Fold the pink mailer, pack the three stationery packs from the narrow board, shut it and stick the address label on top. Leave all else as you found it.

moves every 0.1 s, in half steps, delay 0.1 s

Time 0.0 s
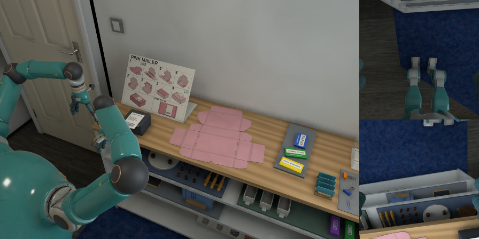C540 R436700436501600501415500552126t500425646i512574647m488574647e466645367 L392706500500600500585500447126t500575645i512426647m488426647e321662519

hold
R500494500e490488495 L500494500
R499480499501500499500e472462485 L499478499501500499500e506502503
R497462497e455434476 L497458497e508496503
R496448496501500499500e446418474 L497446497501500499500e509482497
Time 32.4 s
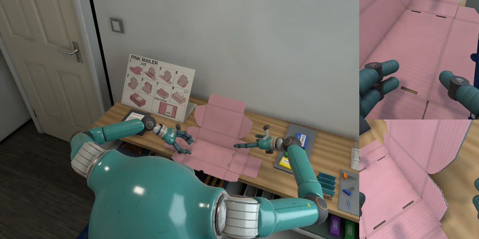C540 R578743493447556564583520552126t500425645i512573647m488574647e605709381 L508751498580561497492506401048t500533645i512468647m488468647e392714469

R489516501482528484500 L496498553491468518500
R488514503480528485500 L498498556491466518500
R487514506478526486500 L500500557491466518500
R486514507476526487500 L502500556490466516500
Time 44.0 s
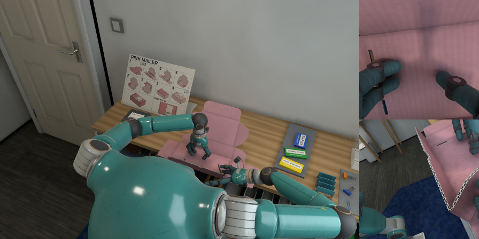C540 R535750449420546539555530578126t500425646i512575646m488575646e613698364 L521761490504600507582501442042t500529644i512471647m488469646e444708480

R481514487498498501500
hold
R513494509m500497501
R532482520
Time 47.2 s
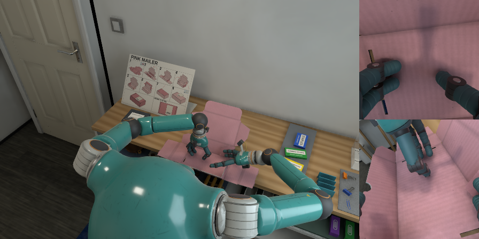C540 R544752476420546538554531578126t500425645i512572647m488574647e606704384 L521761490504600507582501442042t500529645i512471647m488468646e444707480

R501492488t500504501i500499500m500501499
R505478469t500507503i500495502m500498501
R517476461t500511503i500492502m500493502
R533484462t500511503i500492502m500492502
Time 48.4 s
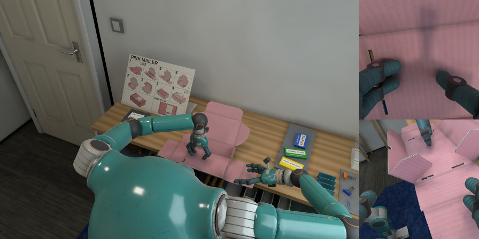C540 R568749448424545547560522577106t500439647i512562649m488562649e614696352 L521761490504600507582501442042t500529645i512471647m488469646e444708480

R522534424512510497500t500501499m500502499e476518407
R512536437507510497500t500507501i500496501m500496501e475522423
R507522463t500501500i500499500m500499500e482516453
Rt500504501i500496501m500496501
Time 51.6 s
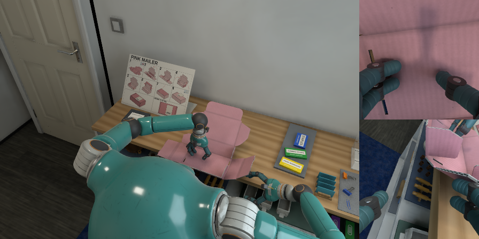C540 R571758441432551552519444580076t500454646i512547647m488546647e608708339 L521761490504600507582501442042t500529644i512471647m488469646e444708480

R500486520522474481500t500518497i500485499m500486498
R500488520523476483500t500522496i500482498m500482498
R500490518523476487500t500494501i500501501m500502501
R501492517524474489500t500492502i500503501m500503501
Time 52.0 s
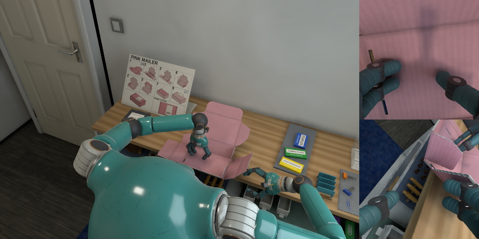C540 R571755445430554547493429571045t500471643i512533645m488533645e609710344 L521761490504600507582501442042t500529644i512471647m488469646e444708480

R501494517526474490500t500487502i500511502m500509501
R501494517526476490500t500497500i500505501m500501500
R500494518527476492500t500498500i500506500m500502500e496512524
R500494518527476492500t500501500i500502500m500499500
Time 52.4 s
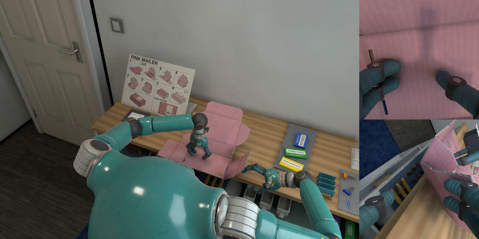C540 R571753448426551543475419553060t500461645i512538647m488538647e607714349 L521761490504600507582501442042t500529644i512471647m488469646e444708480

R497492521527474492500i500500499
R495492522527476492500t500502500i500498500m500498500
R492488526523480493500t500504500i500498500m500497500
R487484528514486493500t500509499i500494499m500493499
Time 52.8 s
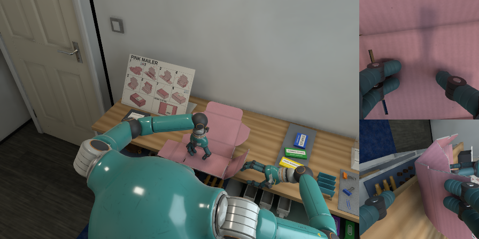C540 R571751451422548540463413533059t500462645i512538647m488537647e606716356 L521761490504600507582501442042t500529644i512471647m488469646e444708480

R475478532506492489500t500514497i500490498m500489498
R463474535496498482500t500512498i500491499m500490499
R453478537489500476500t500495501i500502501m500503501
R452486538485500474500t500492502i500505502
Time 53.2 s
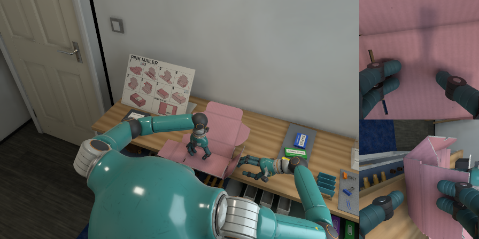C540 R565747458423552536452415522036t500475643i512528645m488527645e606715363 L521761490504600507582501442042t500529644i512471647m488469646e444708480

R453492537485500474500i500507502m500508502
R459498535487500473500i500503501e501466559
R473500523492500482500m500504501
Ri500500499m500503500
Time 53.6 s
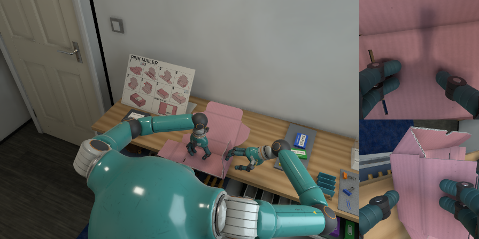C540 R557745464433568531439426529048t500467645i512532647m488532647e607708375 L521761490504600507582501442042t500529644i512471647m488469646e444707480

Ri500499499
Rm500502500 Lt500501501
Rm500501500
hold
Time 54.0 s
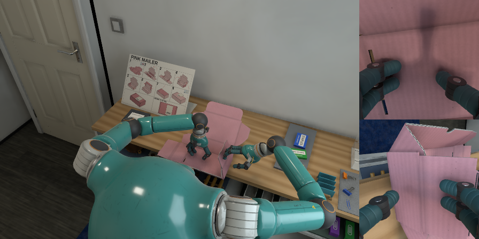C540 R555745466437572529435431531049t500467645i512532646m488534647e607707377 L521761490503600507582501442042t500529644i512471647m488469646e444707480

R501502502499500498500m500499500
R505492502495500489500
R509480500490500478500
R512470501486500469500 Lt500502501
R510468502484500466500
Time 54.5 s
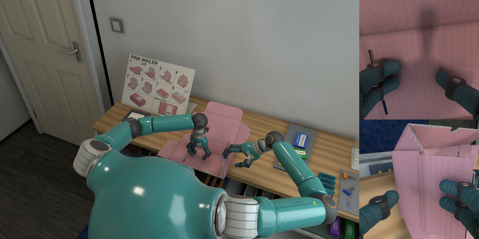C540 R556742466445580526428439534048t500467645i512532646m488532647e608704379 L521761490504600507582501442042t500528645i512471647m488468646e444707480

R509466505484500466500
R505464506484500466500
R500464509484500466500
R498464510482500466500
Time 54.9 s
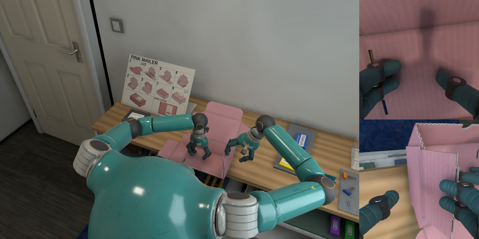C540 R558735466464592517417461539048t500467645i512532646m488532647e608693389 L521761490504600507582501442042t500529644i512471647m488469646e444707480

R498464510483500468500
R498466510486500469500 L496520500
R499478507491500480500m500499500 L494500501500502500500
R498492505496500491500t500501500i500499501m500498500 L491472504501504502500t500504501i500498500m500500501
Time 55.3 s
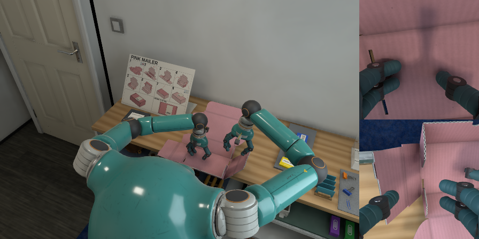C540 R558727468489599505410488543048t500467645i512532646m488533647e603684401 L520761490504600506582501442042t500529645i512471647m488469646e444707480

R482502513500500491500t500503499i500498500m500497499 L490450507501506502500t500504500i500496500m500497500
R459504526504500485500t500501500i500499500m500498500 L490444507500508500500t500503500i500497500m500498500
R444514535501500484500t500503500i500498500m500497500 L479458508498514496500t500505500i500494500m500495500e474476515
R439522540500500487500t500501500m500499500 L469468510496520491500t500503500i500497500m500498500e454482515
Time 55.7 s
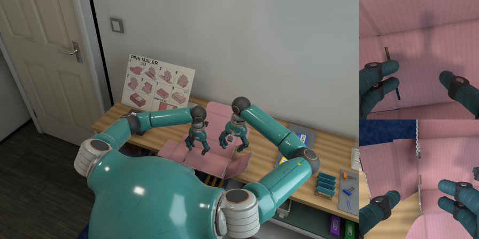C540 R554727471496600505410494543045t500469645i512531646m488530646e599681408 L519753491503600507579502439048t500533645i512468647m488468647e442704482

R446538536500500491500t500503500i500497500m500497500 L465476510496526486500t500506500i500494500m500494500
R458554533t500501500i500499500m500498500 L463480506496530482500t500502500i500498500m500497500
R468574526t500503500i500497500m500497500 L463488502496530482500t500505500i500494500m500494500
R474588521t500501500i500499500m500499500 L464490504495530480500t500502500i500498500m500497500
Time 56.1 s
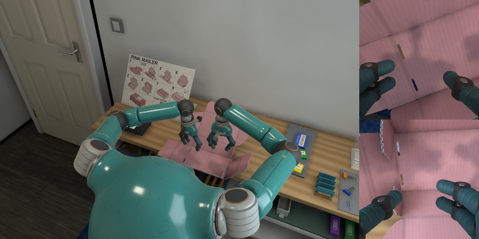C540 R543734479504600505410501543040t500471645i512529646m488528646e588684419 L512746493514599504567493426058t500538645i512463647m488463647e430701484

R480594514t500503500i500497500m500497500 L466492503494528478500t500506500i500494500m500494500
R488594508t500501500i500499500m500499500e484542499 L465494501494528478500t500503500i500498500m500498500
R495582503t500504499i500497499m500497499 L463498497494528478500t500506500i500494500m500495500
R498564501503500501500t500500501i500499500m500501500 L464500495496528478500t500502500i500498500m500498500
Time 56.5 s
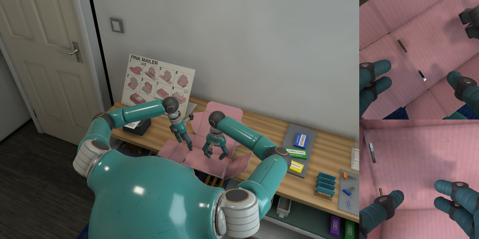C540 R538755482504600505410501543036t500473645i512526646m488526646e583693421 L504743493531595495544481412067t500543645i512459647m488459647e415702483

R500546500m500501500 L464502490498528477500t500506500i500494500m500494500
R499534498t500498501i500501501 L463502487498528477500t500502500i500498500m500497500
R501526497 L462504480500526476500t500506500i500494500m500494500
L459508475503524474500t500502500i500497500m500498500
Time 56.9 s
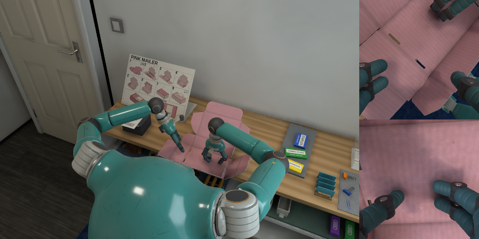C540 R538761482503600507410500543035t500473645i512524645m488526646e581698420 L496743491545588487522475406076t500547645i512454647m488454647e401705478

Ri500503502 L460506470504524471500t500506500i500493500m500494500
Ri500504502 L458504467504524471500t500502500i500498500m500498500
Ri500505503 L457504460504522471500t500506500i500494500m500493500
L455506455503520470500t500501500i500499500m500498500
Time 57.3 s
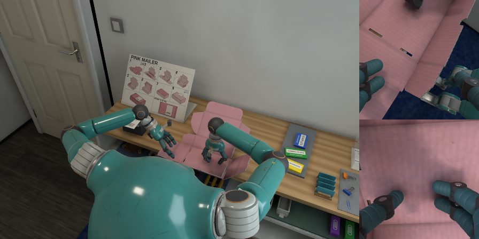C540 R538761483503600506410500543035t500473645i512523645m488526646e581698420 L487744484560578481500476403085t500552645i512449647m488450647e385708468

Ri500506503 L454506449501518469500t500507500i500493500m500493500
L454508444496518469500t500502500i500499500m500499500
Ri500507503 L458514444491514471500t500506500i500494500m500494500
Ri500508504 L463524449486510475500t500501500i500498500m500499500
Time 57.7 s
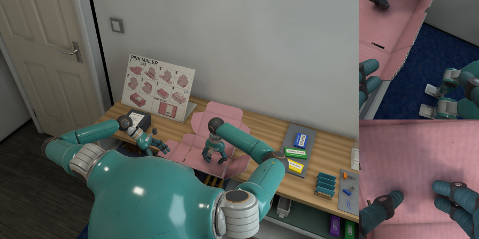C540 R538761483503600506410500543035t500473645i512523645m488526646e581698420 L477745472573563472482478404095t500557646i512445647m488445647e370710454

L469534453484506479500t500506500i500494500m500494500
Rt500500501i500509504 L474542459483504482500t500502500i500498500m500498500
L490540474488502488500t500505500i500496500m500495500
Ri500510504 L509530487494502496500t500502500i500498500m500498500
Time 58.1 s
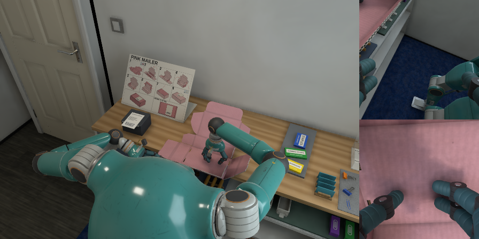C540 R538761483503600506410500543035t500473645i512523645m488526646e581698420 L470753462580548463475471408104t500561646i512440647m488440647e364716440

L533524491t500504500i500496500m500496500
Rt500500501i500511504 L549522492
L540514497
Ri500512504 L516504501
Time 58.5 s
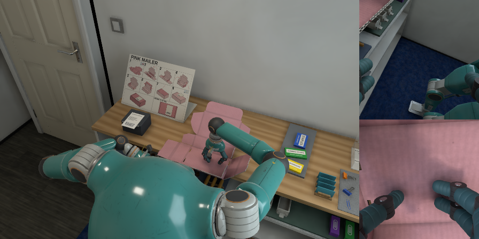C540 R538761482503600506410500543035t500473645i512524646m488526646e581698420 L478758459580546462474470408112t500565646i512437647m488436647e368722440

hold
Rt500500501i500513504
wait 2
Rt500499501i500514504
Ri500514505 L501500506
Ri500515505
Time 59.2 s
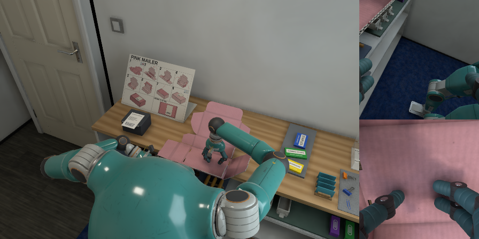C540 R538761482503600506410500543034t500474646i512524646m488526646e581698420 L479758459580547462474470408112t500565646i512436647m488436647e370723441

hold
Ri500516504
Ri500517504
L501496506t500501500i500498500m500499500
R501524497t500499500i500518504 L500486518
